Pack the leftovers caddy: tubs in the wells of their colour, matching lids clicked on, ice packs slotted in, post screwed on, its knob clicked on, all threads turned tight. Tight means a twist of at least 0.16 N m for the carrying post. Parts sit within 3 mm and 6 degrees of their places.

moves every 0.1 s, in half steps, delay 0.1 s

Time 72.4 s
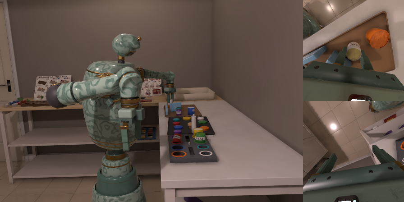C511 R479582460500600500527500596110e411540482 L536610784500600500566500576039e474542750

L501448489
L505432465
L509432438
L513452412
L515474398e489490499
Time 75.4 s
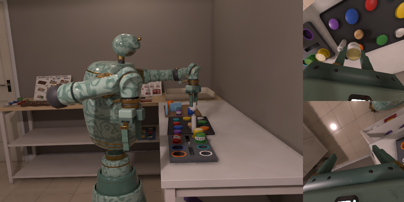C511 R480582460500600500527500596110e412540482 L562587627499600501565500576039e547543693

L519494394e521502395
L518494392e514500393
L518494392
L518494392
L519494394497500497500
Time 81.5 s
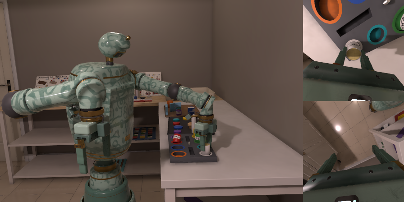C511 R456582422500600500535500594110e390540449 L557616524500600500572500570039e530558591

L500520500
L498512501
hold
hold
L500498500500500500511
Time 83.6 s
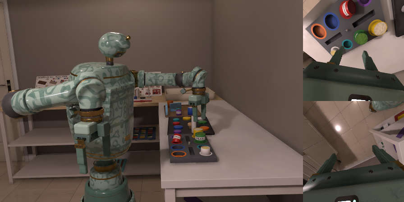C511 R456582422500600500535500594110e390540449 L555589561501600499572500570056e544545635

L494510613
L494510613
L493510614
L493508614e463512603
L494508613
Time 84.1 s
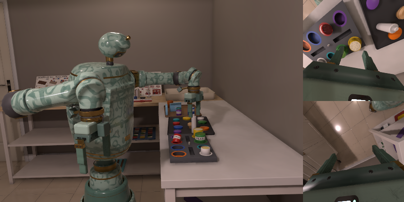C511 R456582422500600500535500594110e390540449 L554591591501600499572500570056e538547664

L494510613
L494510613
L494510613
L494510613
L494508613501500502500
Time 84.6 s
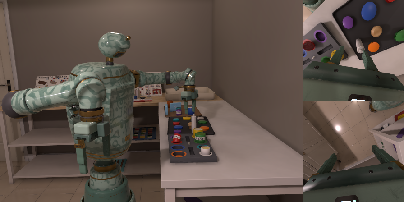C511 R456582422500600500535500594110e390540449 L553594621501600500572500570056e521547689

L494508613
L493508612
L494508610
L494508610
L496508612
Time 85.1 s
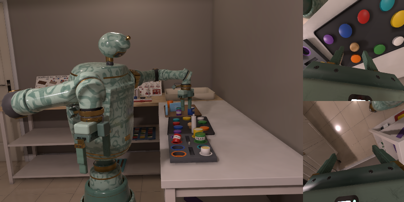C511 R456582422500600500535500594110e390540449 L551596652501600500572500569056e499541704

L496508612
L494508610
L494506610500500500500
L494508610e456492510
L494508610e462498508
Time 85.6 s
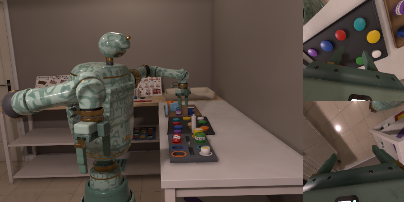C511 R456582422500600500535500594110e390540449 L550598682500600500572500569056e482535709

L494508610e471500506
L494508610e480500504
L494510610e487506503
L495518608
L497526603
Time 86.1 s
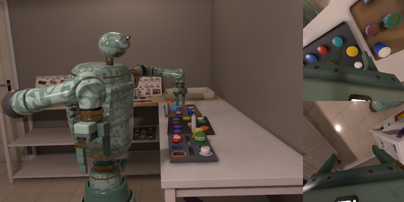C511 R456582422500600500535500594110e390540449 L549601712500600499572500569056e477536711

L497532585501500502500
L498538551
L501534523
L502520506
hold
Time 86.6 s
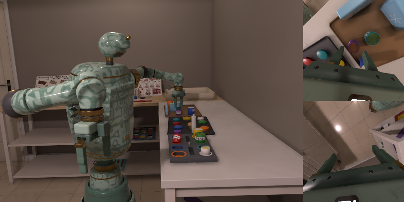C511 R456582422500600500535500594110e390540449 L548610728500600499572501569056e480538710

hold
hold
hold
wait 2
L499500498
hold
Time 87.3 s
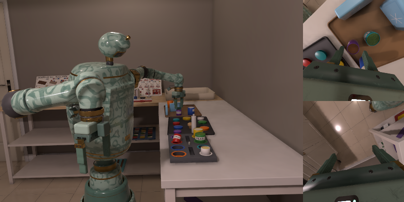C511 R456582422500600500535500594110e390540449 L548610727500600500572500569056e480538710

L500500500
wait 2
L500514497
L502530496
L502538496
L502536499
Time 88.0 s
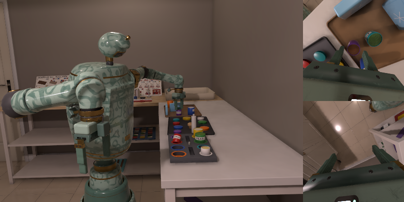C511 R456582422500600500535500594110e390540449 L549614727500600500572500569056e482538710

L500528500
L498518501
L498508501
L500502500
hold
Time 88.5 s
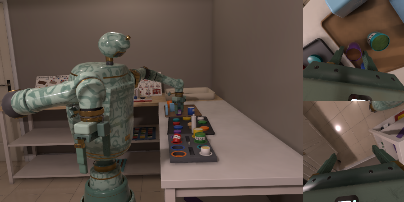C511 R456582422500600500535500594110e390540449 L549620727500600500572500569056e484539709

L500500500500500500460
L500500500500500500460
L498498501500500500460
L497498500500500500490
L499496498500500500490
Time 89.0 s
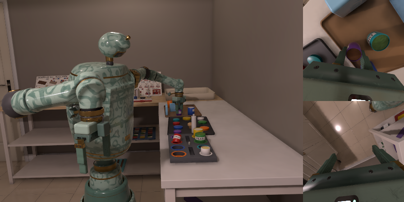C511 R456582422500600500535500594110e390540449 L549620727500600500572500569039e484539710

L500482500500500500490
L500464500
L500456500
L500458500
L498474501
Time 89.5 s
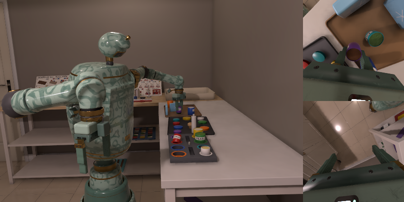C511 R456582422500600500535500594110e390540449 L549611727500600500572500570039e481537710

L498492501500500500500
hold
hold
L496498473e488502502
L492496442e480500504
L489496416
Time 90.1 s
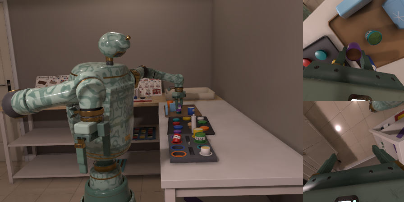C511 R456582422500600500535500594110e390540449 L548611723500600500572500570039e478537710

L486496400
L484496392
L484496389
L483496387e504498499
L483494387e510506500
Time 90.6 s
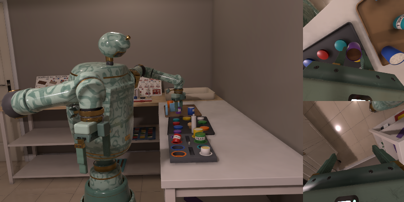C511 R456582422500600500535500594110e390540449 L544610696500600501572499570039e477535710

L484494389
L484496389
L483496387
L484496389
L484496389
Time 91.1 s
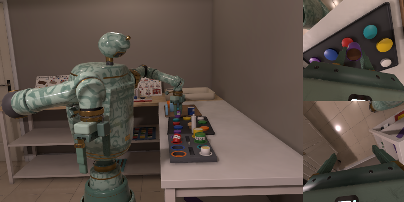C511 R456582422500600500535500594110e390540449 L540608665500600501572499570039e487537709

L484496389
L484496389
L483496390
L483494390499500498500
L484494389e592532435
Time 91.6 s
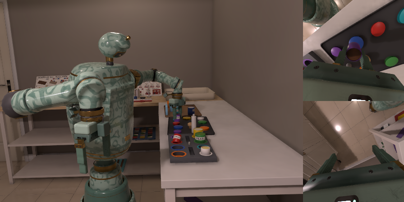C511 R456582422500600500535500594110e390540449 L536608635500600500572500570039e508546699

L486496390
L486496390500500500500
L484496392
L484496392
L484500392
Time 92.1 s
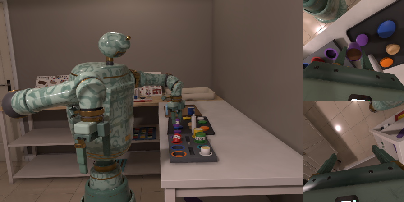C511 R456582422500600500535500594110e390540449 L532607606500600501572500570039e532553674

L485506396
L488514422
L492522452
L496518480
hold
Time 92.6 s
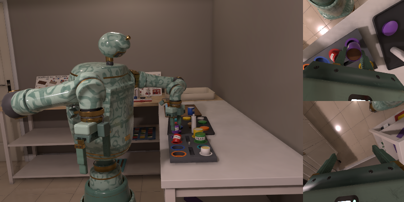C511 R456582421500600500535500594110e390540449 L529610585500600500572500570039e540556656

hold
L500500500
hold
hold
L500510503
L500522503
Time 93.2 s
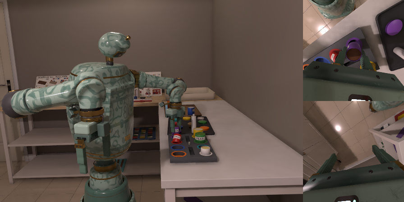C511 R456582422500600500535500594110e390540449 L529611584500600500572500570039e540557656

L500526503
L500524503
L498524501
L500524500
L500514500
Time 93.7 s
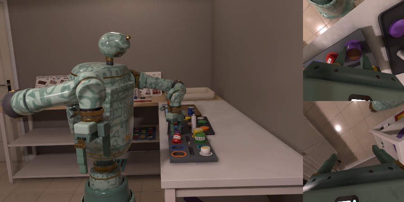C511 R456582422500600500535500594110e390540449 L529618585500600500572500570039e538562656

hold
hold
L500502500500500500510
hold
hold
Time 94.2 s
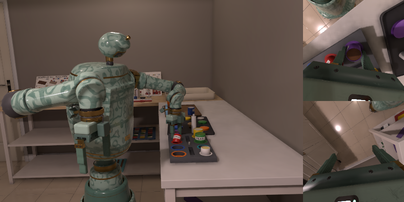C511 R456582422500600500535500594110e390540449 L529620585500600500572500570049e538562656

hold
L498486501
L500464503
L505446519502500499518
L514438548
L522448575500500500500
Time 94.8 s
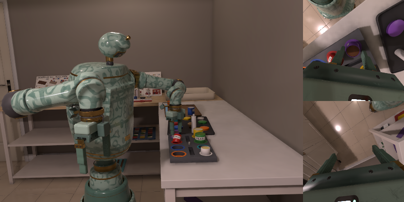C511 R456582421500600500535500594110e390540449 L530611588500600500572500570067e538555661

L528466591e458480594
L530480600
L529490602
L529494602
L529496602
